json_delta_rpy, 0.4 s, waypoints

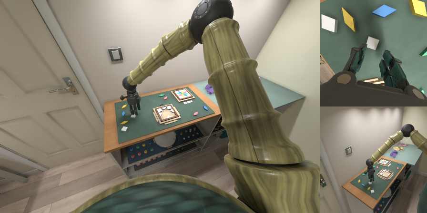R 722 88 74, 0 0 -100, 95 -32 0, 46. Base. Camera 132 -11 643, 73 -11 -68, -14 -99 0

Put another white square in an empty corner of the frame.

{"arm": {"position": {"x": -3.5, "y": 24.1, "z": -11.7}, "rotation": {"roll": 0.3, "pitch": -0.4, "yaw": -2.8}}}
